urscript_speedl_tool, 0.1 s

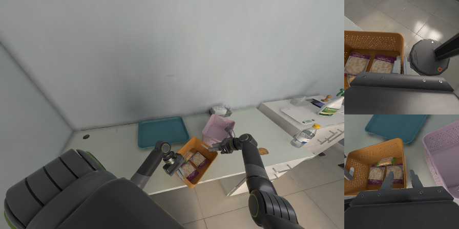R 255 633 420, -60 73 33, 67 22 71, 44. L 59 664 254, 52 76 -40, -69 9 -72, 5. Camera 759, 0 65 76, 100 0 0

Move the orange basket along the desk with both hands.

speedl(in_tool([-0.060, 0.019, 0.067, 0.00, 0.00, 0.00]), a=5) # right
rq_move(153) # right
speedl(in_tool([0.000, 0.000, 0.000, 0.00, 0.00, 0.00]), a=5) # left
rq_move(254) # left
